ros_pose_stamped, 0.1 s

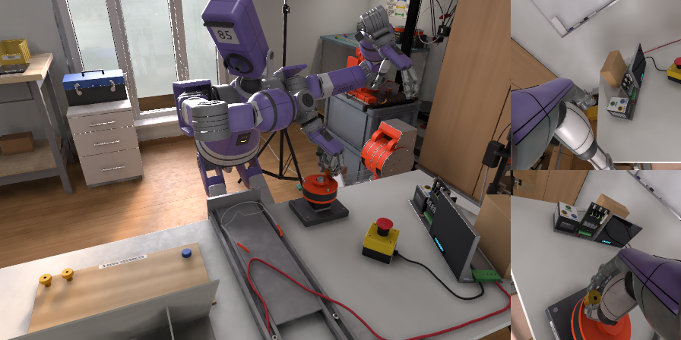R 429 123 132, -1 0 -100, 86 50 -1, 19, tips 15 29 124, 25 62 125, 7 63 126, -10 40 59. L 380 372 335, 0 0 -100, -94 -34 0, 96, tips 15 12 123, 21 -106 124, 4 -106 125, -13 -107 122. Base. Camera 1212 -469 688, -79 35 -50, 41 91 -1
right_pose: {position: {x: 0.4287, y: 0.1227, z: 0.1319}, orientation: {x: -0.499, y: -0.867, z: 0.003, w: 0.003}}
right_gripper: {position: 0.0185}
right_thumb: {thumb_x: 0.0150, thumb_y: 0.0293, thumb_z: 0.1243}
right_index: {index_x: 0.0245, index_y: 0.0624, index_z: 0.1254}
right_middle: {middle_x: 0.0067, middle_y: 0.0634, middle_z: 0.1259}
right_ring: {ring_x: -0.0099, ring_y: 0.0404, ring_z: 0.0593}
left_pose: {position: {x: 0.3798, y: 0.3717, z: 0.3348}, orientation: {x: 0.818, y: -0.575, z: -0.001, w: 0.001}}
left_gripper: {position: 0.0960}
left_thumb: {thumb_x: 0.0151, thumb_y: 0.0120, thumb_z: 0.1231}
left_index: {index_x: 0.0211, index_y: -0.1057, index_z: 0.1242}
left_middle: {middle_x: 0.0040, middle_y: -0.1062, middle_z: 0.1253}
left_ring: {ring_x: -0.0125, ring_y: -0.1069, ring_z: 0.1216}
base: {forward: 0.0000, left: 0.0000, turn_left: 0.000}

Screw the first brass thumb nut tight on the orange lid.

right_pose: {position: {x: 0.4293, y: 0.1223, z: 0.1317}, orientation: {x: -0.717, y: -0.697, z: 0.000, w: 0.002}}
right_gripper: {position: 0.0040}
right_thumb: {thumb_x: 0.0159, thumb_y: 0.0414, thumb_z: 0.1211}
right_index: {index_x: 0.0229, index_y: 0.0554, index_z: 0.1236}
right_middle: {middle_x: 0.0062, middle_y: 0.0550, middle_z: 0.1229}
right_ring: {ring_x: -0.0099, ring_y: 0.0405, ring_z: 0.0584}
left_pose: {position: {x: 0.3796, y: 0.3719, z: 0.3349}, orientation: {x: 0.818, y: -0.575, z: 0.000, w: 0.001}}
base: {forward: -0.0002, left: 0.0002, turn_left: 0.000}
